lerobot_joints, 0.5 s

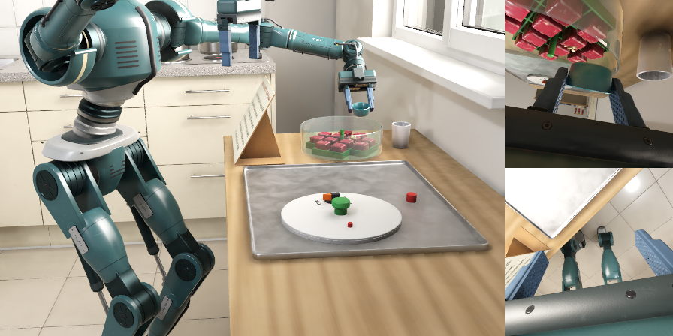R joints 119 25 -98 84 -64 98 -121, 471 -95 327, 0 0 -100, 0 -100 0, 110. L joints 78 62 -89 48 -40 71 -89, 568 450 114, 36 -63 -69, 88 48 2, 52. Torso joints 372. Base. Camera 1095 -1203 492, -45 83 -31, 88 47 -2
{"right_j1.pos": 119.3, "right_j2.pos": 24.7, "right_j3.pos": -97.6, "right_j4.pos": 84.0, "right_j5.pos": -64.1, "right_j6.pos": 97.6, "right_j7.pos": -120.7, "right_grip.pos": 100, "left_j1.pos": 78.2, "left_j2.pos": 61.8, "left_j3.pos": -89.4, "left_j4.pos": 48.5, "left_j5.pos": -40.0, "left_j6.pos": 70.6, "left_j7.pos": -88.9, "left_grip.pos": 48, "t1.pos": 372.3, "forward.pos": 0.0, "left.pos": 0.0, "turn_left.pos": 0.0}

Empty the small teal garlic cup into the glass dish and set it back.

{"right_j1.pos": 119.4, "right_j2.pos": 24.6, "right_j3.pos": -97.6, "right_j4.pos": 83.8, "right_j5.pos": -64.0, "right_j6.pos": 97.8, "right_j7.pos": -120.8, "right_grip.pos": 100, "left_j1.pos": 73.2, "left_j2.pos": 68.1, "left_j3.pos": -88.8, "left_j4.pos": 50.5, "left_j5.pos": -29.4, "left_j6.pos": 45.0, "left_j7.pos": -77.6, "left_grip.pos": 45, "t1.pos": 370.6, "forward.pos": 0.1, "left.pos": -0.1, "turn_left.pos": 0.0}
